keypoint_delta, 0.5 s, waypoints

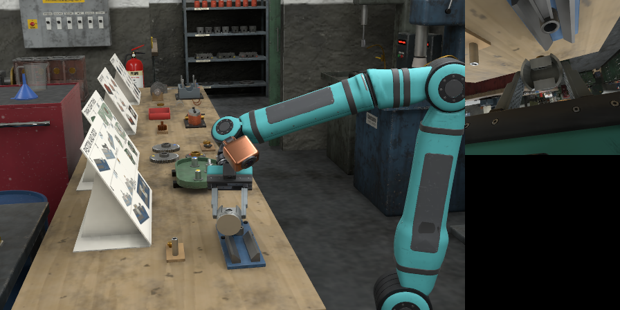R -16 499 1260, -2 67 -74, 100 1 -2, 57. Base. Camera 603, 0 27 96, 100 2 0

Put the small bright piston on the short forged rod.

R508522526544477473522476495 B500500500
